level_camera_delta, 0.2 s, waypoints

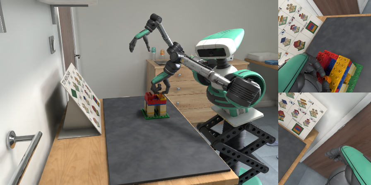R 8 203 1454, 0 100 1, -98 0 -18, 96, tips 15 -12 123, 21 106 124, 4 106 125, -13 107 122, -28 104 102. L 110 385 1075, 10 99 -3, 93 -10 -35, 4, tips 18 -34 106, 18 -59 108, 7 -45 63, -10 -42 56, -22 -42 51. Base. Camera 513, 0 32 95, 100 1 0

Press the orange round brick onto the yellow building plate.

R500500500t500500500 L498504499500500500496t501492496i502510495m500501501r500500500l501501500 B500500500
